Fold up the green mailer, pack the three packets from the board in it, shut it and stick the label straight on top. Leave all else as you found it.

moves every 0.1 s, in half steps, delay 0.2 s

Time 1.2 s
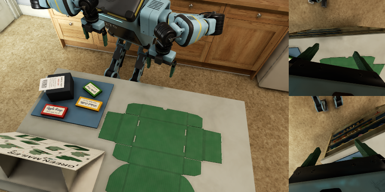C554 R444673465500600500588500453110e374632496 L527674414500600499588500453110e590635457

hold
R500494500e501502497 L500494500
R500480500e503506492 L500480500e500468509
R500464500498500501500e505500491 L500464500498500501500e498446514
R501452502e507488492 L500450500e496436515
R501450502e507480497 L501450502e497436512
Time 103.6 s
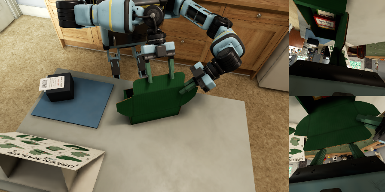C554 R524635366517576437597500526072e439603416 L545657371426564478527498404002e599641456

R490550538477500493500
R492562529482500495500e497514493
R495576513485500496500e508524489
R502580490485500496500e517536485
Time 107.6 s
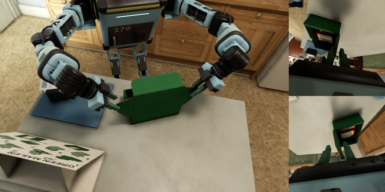C554 R483657354555582517477496597040e409631407 L558662374441580486528503404016e599635456

hold
hold
hold
R500500500500500500460 L500500500500500500484
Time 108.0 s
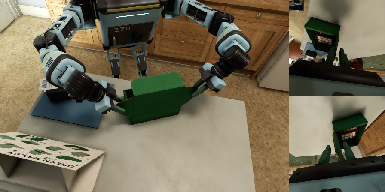C554 R487664355555582517476496597040e411635407 L560663374444582486528503404016e599634456

hold
hold
hold
hold
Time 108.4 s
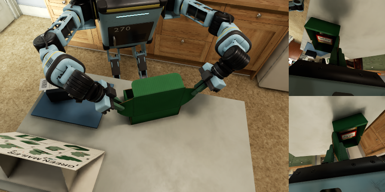C554 R487664355555582516476496597010e410635407 L559663374444582486528503404003e599634456

hold
R501500502500504500500 L499500503500496500500
R500500504500512500500 L498500505500488500500
R501500511498526501500 L494500510499474498500
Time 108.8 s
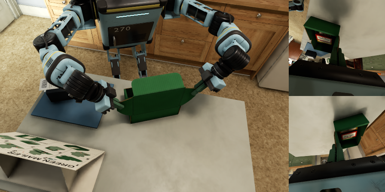C554 R487664355555582516476497597002e410635407 L559663374444582486529503404002e599634456

R501500520496544500500e431492518 L488500517497456499500
R502500528496556500500 L485500523497446499500
R503502530497558499500 L483500524497444499500e541484547
R506502526497556499500 L479502521496444500500e527472538
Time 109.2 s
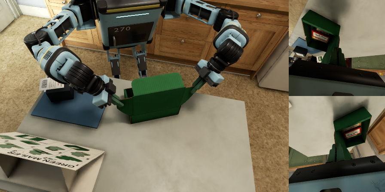C554 R487664358557582500502499600002e401634409 L558663377451582471552501415002e606635463

R509504527495556498500 L476502518494442501500e518474529
R511506528492558497500 L473504518492444502500
R514510529491556495500 L473506518489446501500
R515508526493554495500 L472506516490446503500
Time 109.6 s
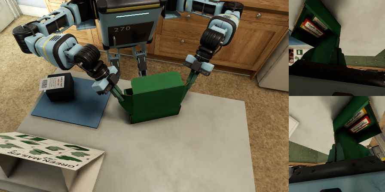C554 R488664364553580471545503589002e390630414 L555663382470580448584497446002e614630473

R516508523492554493500 L470506512490446503500
R517510521491554491500 L469508510488446503500
R519510520492554488500 L469508509487448506500
R520512519492554488500e565494478 L470508508486448507500e455492453
